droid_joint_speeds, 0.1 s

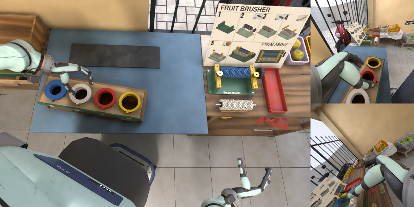R joints -35 34 2 133 118 45 -19, 337 -415 253, 98 19 -6, 19 -98 -5, 81, tips 13 -10 103, 18 89 104, 3 89 105. L joints -5 88 -12 136 108 -39 32, 293 220 253, -27 -53 -81, -91 40 4, 55, tips 13 -5 104, 18 -73 105, 3 -73 105. Torso joints 321. Base. Camera 162 -100 896, 30 10 -95, 48 -88 6

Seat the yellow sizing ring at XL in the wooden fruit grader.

done
